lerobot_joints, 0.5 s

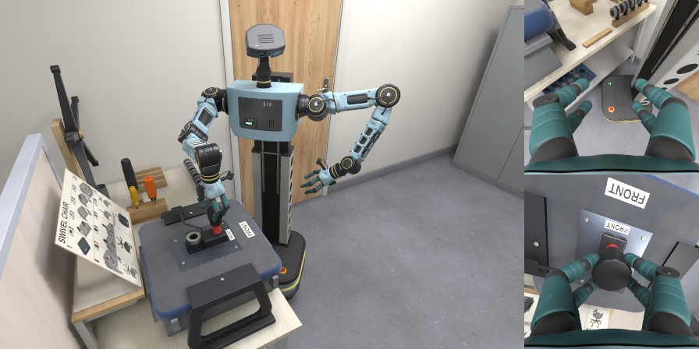R joints 72 0 -52 54 -128 106 162, 573 -30 989, 0 0 -100, 50 87 0, 30, tips 19 -23 130, 19 23 131, -19 24 131, -19 -24 130. L joints 35 110 -100 134 145 -37 -44, 146 230 872, -5 -80 -60, -100 7 0, 59, tips 19 38 131, 19 -37 131, -19 -37 131, -19 37 131. Torso joints 722. Base. Camera 1299 366 1635, -81 -25 -52, -28 96 -2
{"right_j1.pos": 71.6, "right_j2.pos": 0.0, "right_j3.pos": -52.4, "right_j4.pos": 54.1, "right_j5.pos": -128.5, "right_j6.pos": 106.4, "right_j7.pos": 162.0, "right_grip.pos": 27, "right_thumb_x.pos": 19.0, "right_thumb_y.pos": -23.0, "right_thumb_z.pos": 130.0, "right_index_x.pos": 18.6, "right_index_y.pos": 23.4, "right_index_z.pos": 130.5, "right_middle_x.pos": -18.6, "right_middle_y.pos": 24.3, "right_middle_z.pos": 130.8, "right_ring_x.pos": -18.6, "right_ring_y.pos": -23.8, "right_ring_z.pos": 130.4, "left_j1.pos": 34.8, "left_j2.pos": 110.2, "left_j3.pos": -100.1, "left_j4.pos": 134.0, "left_j5.pos": 144.6, "left_j6.pos": -37.5, "left_j7.pos": -44.2, "left_grip.pos": 53, "left_thumb_x.pos": 18.7, "left_thumb_y.pos": 38.0, "left_thumb_z.pos": 131.1, "left_index_x.pos": 18.6, "left_index_y.pos": -37.5, "left_index_z.pos": 130.8, "left_middle_x.pos": -18.6, "left_middle_y.pos": -37.4, "left_middle_z.pos": 130.8, "left_ring_x.pos": -18.6, "left_ring_y.pos": 37.5, "left_ring_z.pos": 130.5, "t1.pos": 722.5, "forward.pos": 0.0, "left.pos": 0.0, "turn_left.pos": 0.0}

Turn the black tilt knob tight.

{"right_j1.pos": 71.1, "right_j2.pos": -0.8, "right_j3.pos": -50.9, "right_j4.pos": 53.8, "right_j5.pos": -130.2, "right_j6.pos": 106.9, "right_j7.pos": 166.6, "right_grip.pos": 31, "right_thumb_x.pos": 19.1, "right_thumb_y.pos": -26.7, "right_thumb_z.pos": 130.1, "right_index_x.pos": 18.6, "right_index_y.pos": 26.9, "right_index_z.pos": 130.6, "right_middle_x.pos": -18.6, "right_middle_y.pos": 27.7, "right_middle_z.pos": 130.8, "right_ring_x.pos": -18.6, "right_ring_y.pos": -27.6, "right_ring_z.pos": 130.5, "left_j1.pos": 34.8, "left_j2.pos": 110.2, "left_j3.pos": -100.0, "left_j4.pos": 134.0, "left_j5.pos": 144.6, "left_j6.pos": -37.5, "left_j7.pos": -44.1, "left_grip.pos": 54, "left_thumb_x.pos": 18.7, "left_thumb_y.pos": 38.2, "left_thumb_z.pos": 131.1, "left_index_x.pos": 18.6, "left_index_y.pos": -38.5, "left_index_z.pos": 130.7, "left_middle_x.pos": -18.6, "left_middle_y.pos": -37.7, "left_middle_z.pos": 130.8, "left_ring_x.pos": -18.6, "left_ring_y.pos": 37.8, "left_ring_z.pos": 130.5, "t1.pos": 722.2, "forward.pos": 0.1, "left.pos": -0.2, "turn_left.pos": 0.0}
